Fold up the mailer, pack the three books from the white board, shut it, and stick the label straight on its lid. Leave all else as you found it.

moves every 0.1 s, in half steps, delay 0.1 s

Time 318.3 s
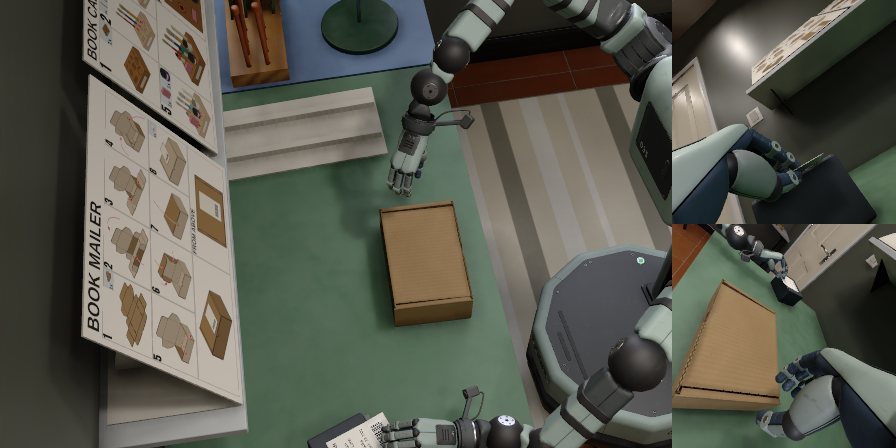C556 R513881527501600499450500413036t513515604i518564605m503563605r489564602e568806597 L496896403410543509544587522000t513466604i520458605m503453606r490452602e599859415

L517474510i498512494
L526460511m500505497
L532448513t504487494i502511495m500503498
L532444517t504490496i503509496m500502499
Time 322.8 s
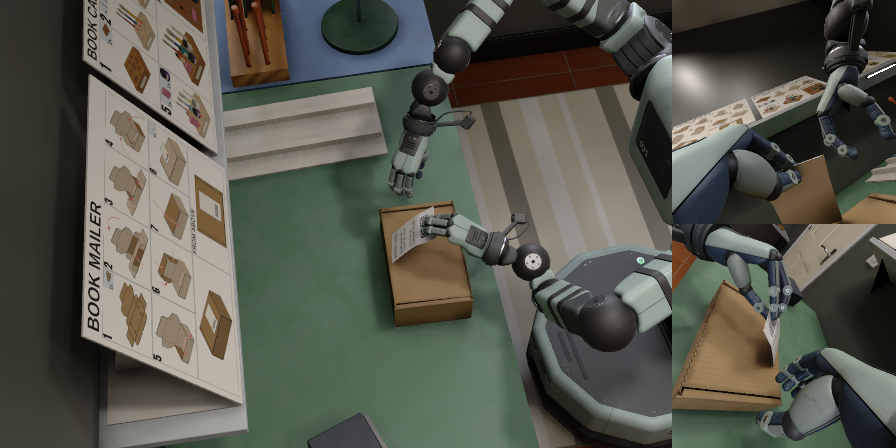C556 R513882527501600499450500413036t513515604i518564605m503563605r489564602e568807597 L520879500423544547550587502000t512466604i517458605m504456605r490455601e587849427

L522528502e517540484
L525528501e516542489
L522530502e515540491
L520532503e517540492
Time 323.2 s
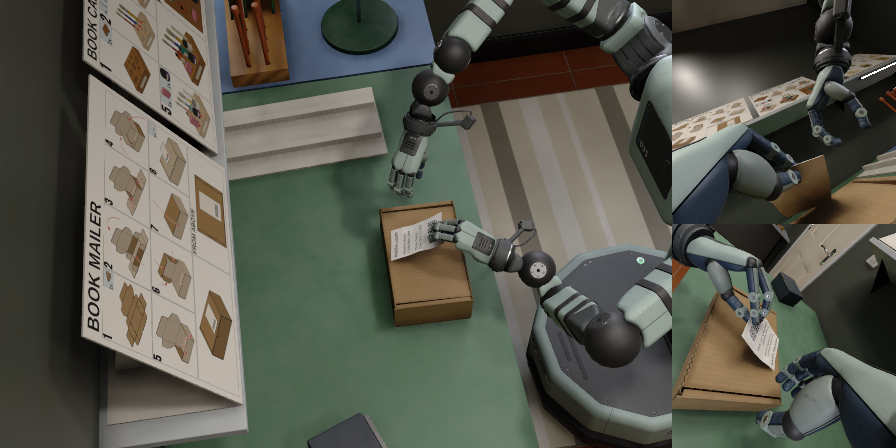C556 R513882527501600499450500413036t513515604i518564605m503563605r489564602e568807597 L524885500423544547550587501000t512466604i517458605m504456605r490455601e590859425

L516530501e516534493
L512520500e510518495
Le504506498
hold
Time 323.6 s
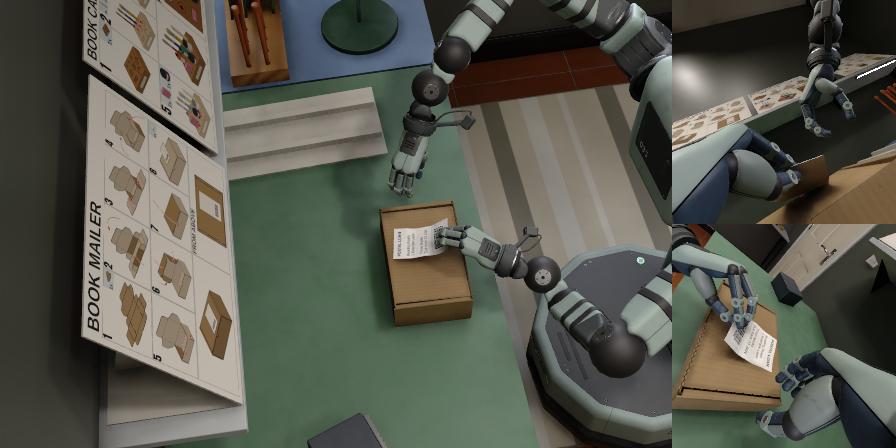C556 R513882527501600499450500413036t513515604i518564605m503563605r489564602e568807597 L526889501423544547550587501000t512466604i517458605m504456605r490455601e593865424

hold
L502502501503494502500
L502502501508490502500e504530512
L502502504512488500500
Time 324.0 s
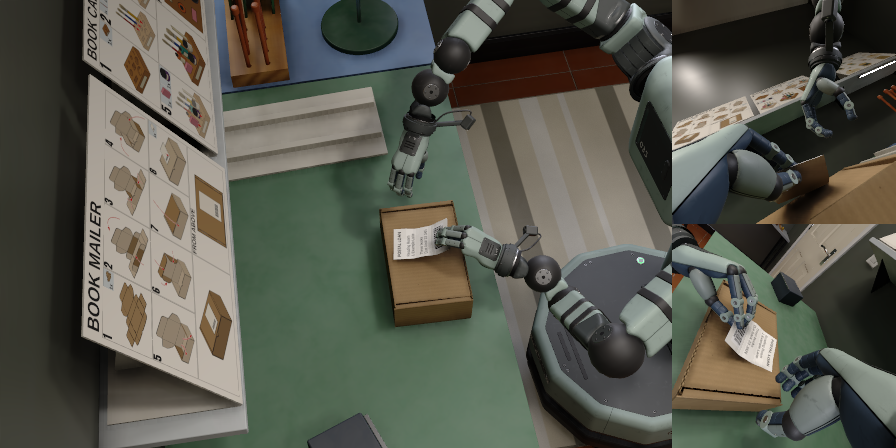C556 R513881527501600499450500413036t513515604i518564605m503563605r489564602e568807597 L526889501421542546549587505000t512466604i517458605m504456605r490455601e593869425

L503502502513486501500e506538518
L503504502512486503500
L503504502511488502500e506534520
L502502501506492501500
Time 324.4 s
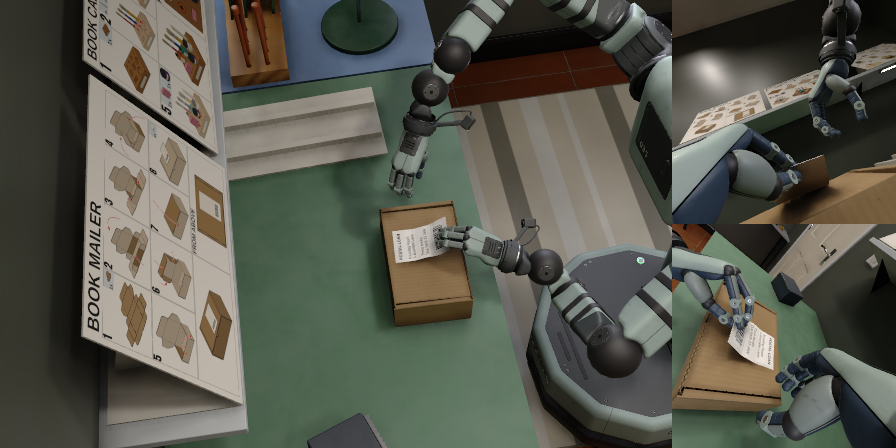C556 R513881527501600499450500413036t513515604i518564605m503563605r489564602e568807597 L526889501417537542548586518000t512466604i517458605m504456605r490455601e595877429

hold
hold
hold
R499508476500494500500 Lm500502499
R495514447500486500500
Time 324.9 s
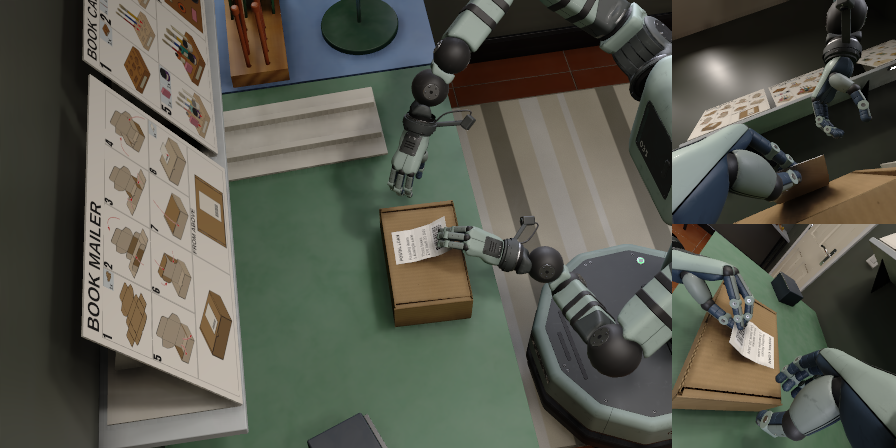C556 R513882526501600499451500413036t513515604i518563605m503563605r489564602e567807596 L526889501416537541547586519000t512466604i517458605m504456605r490455601e595878430

R489520423500480500500
R486522412499476502500
R488524408499476502500
R491526415500478500500
